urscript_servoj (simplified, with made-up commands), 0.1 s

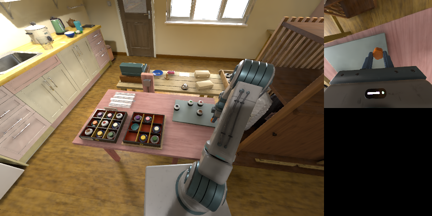R joints 32 44 0 103 0 33 -100, 495 -275 863, 0 0 -100, -93 38 0, 30. Torso joints 561. Base. Camera 2 145 1570, 66 -3 -75, -5 -100 0
servoj([0.5616, 0.7659, -0.0033, 1.7953, 0.0049, 0.5807, -1.7533])
rq_move(186)
set_torso([0.561])
set_base([0.000, 0.000, 0.0000])

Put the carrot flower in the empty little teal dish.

servoj([0.4757, 0.6793, -0.0050, 1.8883, 0.0062, 0.5756, -1.6710])
rq_move(187)
set_base([0.000, 0.000, 0.0002])
